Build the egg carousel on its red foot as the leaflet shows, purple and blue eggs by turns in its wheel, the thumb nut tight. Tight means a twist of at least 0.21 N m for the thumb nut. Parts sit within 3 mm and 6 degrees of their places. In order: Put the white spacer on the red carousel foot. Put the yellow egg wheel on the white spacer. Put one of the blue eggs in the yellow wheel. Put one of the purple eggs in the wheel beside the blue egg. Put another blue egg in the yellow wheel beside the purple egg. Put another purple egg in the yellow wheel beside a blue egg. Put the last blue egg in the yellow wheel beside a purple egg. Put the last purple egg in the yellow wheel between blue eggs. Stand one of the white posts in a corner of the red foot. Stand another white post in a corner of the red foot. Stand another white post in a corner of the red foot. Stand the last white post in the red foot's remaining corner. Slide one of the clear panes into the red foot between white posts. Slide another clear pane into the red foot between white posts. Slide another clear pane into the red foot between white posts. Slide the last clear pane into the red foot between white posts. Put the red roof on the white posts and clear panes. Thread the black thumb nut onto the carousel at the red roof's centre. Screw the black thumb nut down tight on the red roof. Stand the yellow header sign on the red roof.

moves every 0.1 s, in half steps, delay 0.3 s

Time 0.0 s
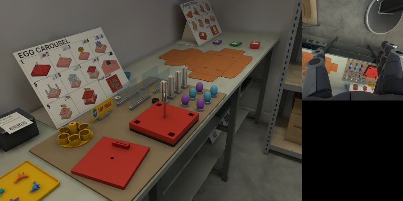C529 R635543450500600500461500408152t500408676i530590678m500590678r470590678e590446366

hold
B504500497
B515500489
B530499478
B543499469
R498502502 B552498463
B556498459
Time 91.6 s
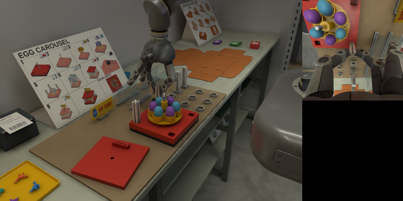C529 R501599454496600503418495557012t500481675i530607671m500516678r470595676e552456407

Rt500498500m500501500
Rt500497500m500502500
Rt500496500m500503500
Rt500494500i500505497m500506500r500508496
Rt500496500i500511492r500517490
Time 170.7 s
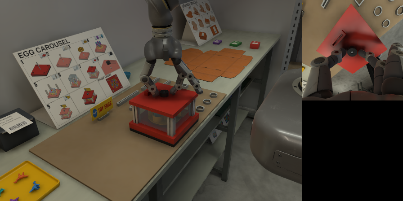C529 R505591431502600500598498521035t500469676i530612667m500527678r470610669e534445375

R500500502500390500500i500505496
R500500500500390500500i500505496
R500500498500392500500i500504496r500503497
R500500500500392500500i500502498e536498528
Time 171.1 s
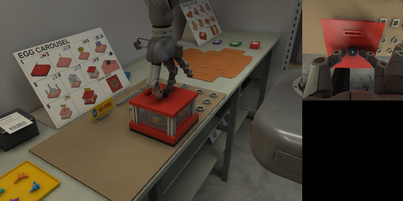C529 R505591431501600502548497587036t500469676i530620661m500528678r470624658e540444379

R502500500498390500500i500503497
R502500500498390500500
R500500500500390500500r500504496
R500500500500390500500
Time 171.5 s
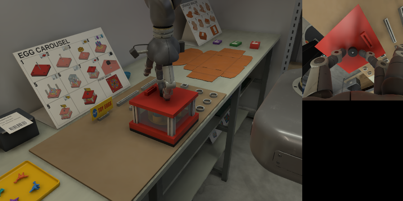C529 R505591431500600503466497594036t500469676i530622660m500528678r470622660e547444384

R500500500498390500500
R500500502498390500500r500504496
R500500502500390500500
R500500500500392500500
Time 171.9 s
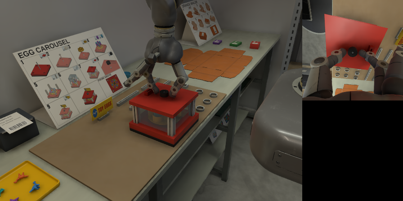C529 R505590431498600501407497536036t500469676i530622659m500528678r470622659e553444390

R500500500500392500500
R500500500500390500500
R500500500500390500500
R500502500498390500500
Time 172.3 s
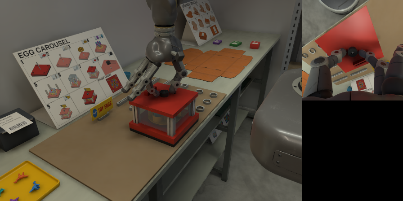C529 R505590431498600499411498454036t500469676i530622659m500528678r470622660e559446396

R500500500500390500500
R500500500500392500500e528518528
R500500500500402500500
R500500500500414500500e524518525
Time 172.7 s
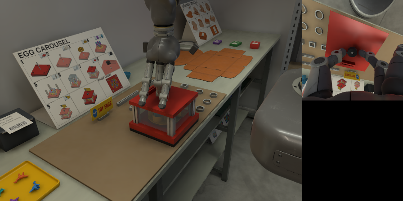C529 R505590431499600497477497403036t500469676i530622659m500528678r470622660e565449402

R500500500500438500500
R500500500500462500500
R498500500500482500500
hold
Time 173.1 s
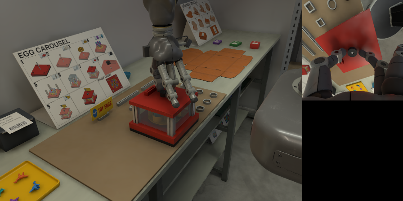C529 R505590431501600498550498414036t500469676i530622659m500528678r470622660e571452407

hold
hold
Rt500506500i500502498m500495500r500503497
hold
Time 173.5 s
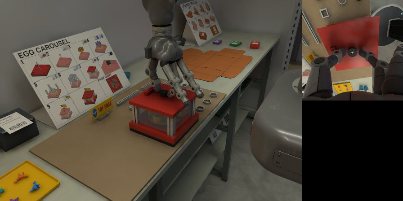C529 R505590431502600498565497424036t500469676i530622659m500528678r470622660e572453409

Rt500506500
Rt500501500m500495500
Rt500502499m500498499
Rt500506498i500501499m500493498r500502498
Rt500510497i500497502m500488496r500497502
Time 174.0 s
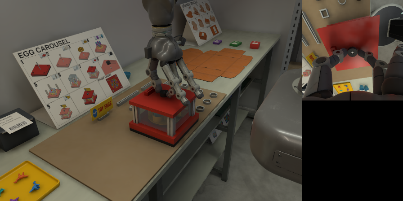C529 R505590431502600498565498424028t500474676i530621660m500524678r470621660e572453409

Rt500511496i500493505m500486495r500494505
R502500500500514500500i500493506m500486495r500493505
R502500500500540500500i500496503m500486495r500495504
R502500498500568500500t500510497i500498501r500496503
R502500498500592500500i500498501r500494504
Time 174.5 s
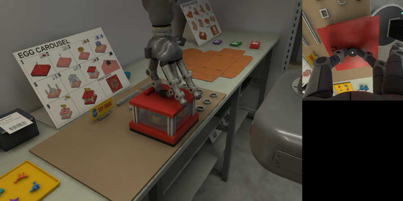C529 R505591431501600498564498423025t500475676i530612667m500523678r470614666e572453409

R502498500500604500500i500496502r500497502
R500500500500606500500i500495503
R500500498500606500500i500494504r500499501
R502498498500606500500i500494503
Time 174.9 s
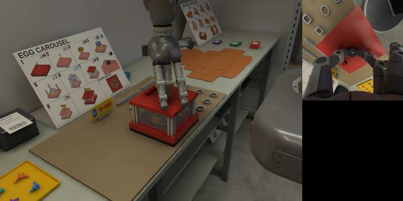C529 R505591431500600498512498401025t500475676i530609669m500523677r470608670e569451406

R502500498500606500500
R500500500500606500500i500498501r500501499
R500500500500608500500i500497501
R500500500500606500500i500496502r500501499
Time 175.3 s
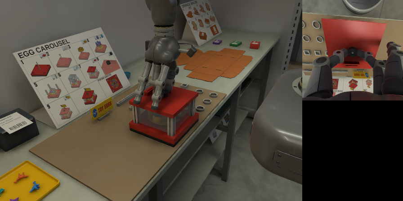C529 R505591431498600498436497424025t500475676i530601674m500523678r470607671e564448400

R500498500500606500500i500497501r500497502
R500500500500606500500i500497501r500495503
R500500500500606500500
R500498500500606500500i500498501r500499501
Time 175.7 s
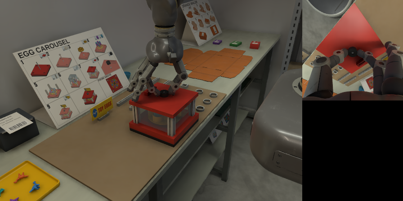C529 R505591431497600500400497495025t500475676i530598675m500523678r470607670e558445394

R500500500500606500500r500499500
R500500500500606500500r500500499
R502498500500606500500r500502499e477498481
R502500500500608500500r500497501
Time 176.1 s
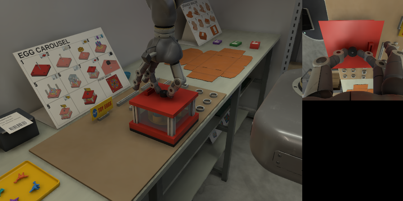C529 R505591431498600502429497570025t500475676i530595676m500523678r470604673e551444389

R500500500500610500500r500496502
R500498500500610498500r500499500
R500500500500610498500r500498501
R500500500502612500500
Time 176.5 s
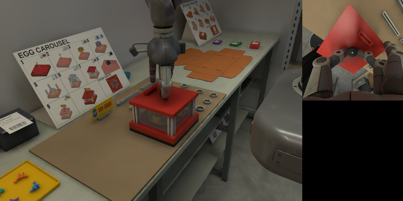C529 R505591431500600502504498600025t500475676i530594677m500523678r470602674e546444384

R502500500502612500500
R502500500500612500500e477506483
R500500500500612500500
R502500500500610500500
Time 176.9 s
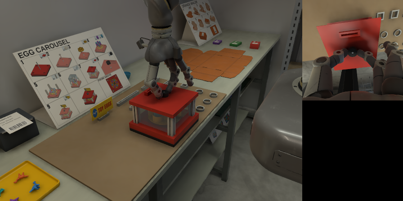C529 R505591431502600502578498562025t500475676i530594677m500523678r470599675e539444379

R502500500500610500500
R502500500500612498500
R502500500500612498500
R502500498500604500500e475508480
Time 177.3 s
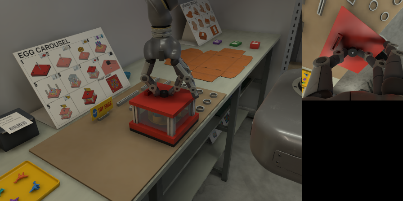C529 R505591431502600499598498481025t500475676i530594677m500523678r470599675e533446375

R502500498500594500500
R502500500500572500500e468514474
R500500498500546498500e466516470
R500498498500524498500
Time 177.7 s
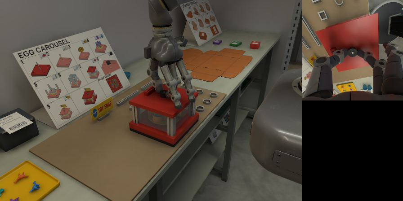C529 R505591431501600497552497415025t500475676i530594677m500523678r470599675e526448370

hold
hold
R500500500500490500500m500487496r500499500e492504493
R500500500500478500500t500504499m500494499e489506489
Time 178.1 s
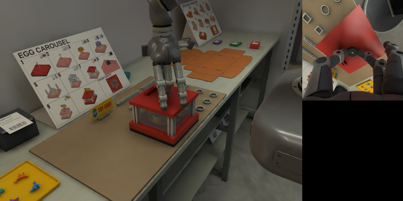C529 R505591431501600497523497403025t500475676i530594677m500523678r470599675e521451366

R500498498500460500500t500499500m500501500r500501500
R500498498500440500500t500498500m500502500r500501500
R500500500500416500500t500497500m500503500
R500500500500398500500t500497500m500504500
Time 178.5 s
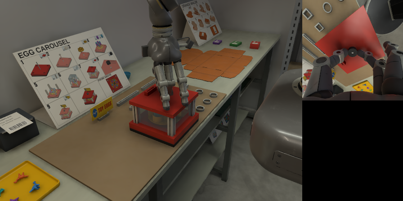C529 R505591431501600497535497406026t500474676i530594677m500523678r470598675e519452364

R500500500500392500500t500497500m500503500
R502498500500390500500i500509496r500507496
R500498500500390500500i500516491r500514492
R500500500500390500500i500517490m500501500r500518488
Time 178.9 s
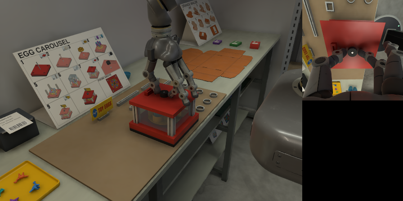C529 R505591431503600499586497449033t500471676i530594677m500527678r470599675e524449368

R500500500498390500500i500516489r500516488
R500500500498390500500i500514489
R502500500500390500500i500511492r500508493
R502500498500392500500r500508493
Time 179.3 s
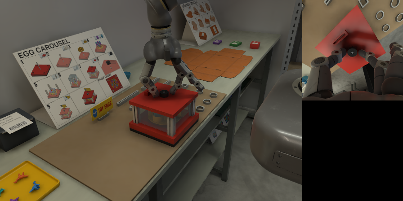C529 R505591431503600501595497531035t500469676i530611668m500528678r470614666e531446372

R500498500498390500500i500503497
R500498500498390500500i500501499
R500500500498390500500r500503497
R500500500500392500500r500505496
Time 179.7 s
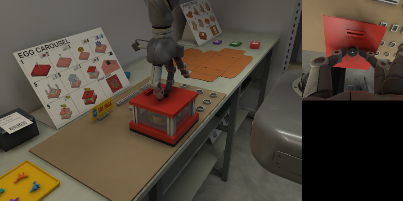C529 R505591431502600503539497592036t500469676i530624658m500528678r470619662e538445377

R500500500500392502500
R502500500498390500500
R502500502498390500500
R500500500500390500500
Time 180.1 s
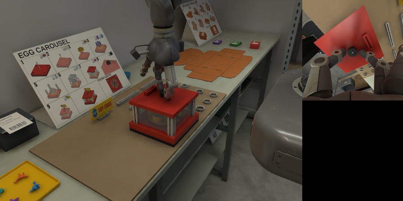C529 R505591431499600503457497590036t500469676i530625657m500528678r470621661e544444382

R500500500500390500500
R500500500500390500500e532506532
R500500502500390500500
R502500502498390500500
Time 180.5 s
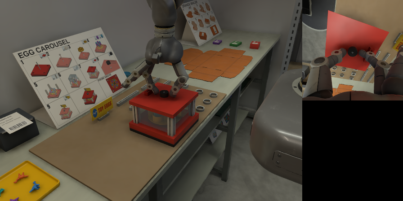C529 R505591431498600501403497526036t500469676i530625657m500528678r470623659e551444387

R500500500498390500500
R498500500500392500500
R500500500500392500500
R500500500500390500500
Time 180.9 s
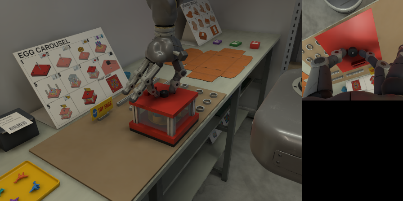C529 R505591431498600498417497444036t500469676i530625657m500528678r470623659e557445394

R500500500500390500500
R500500500500392500500
R500500500500402500500e528518528
R500500500500414500500
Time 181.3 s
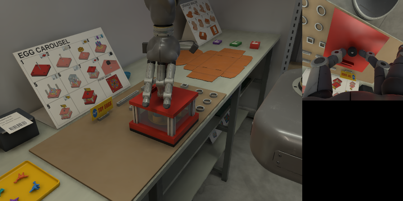C529 R505591431500600497487497401036t500469676i530625657m500528678r470623659e563448400

R500500500500438500500
R498500500500462500500
R500500500500482500500
hold
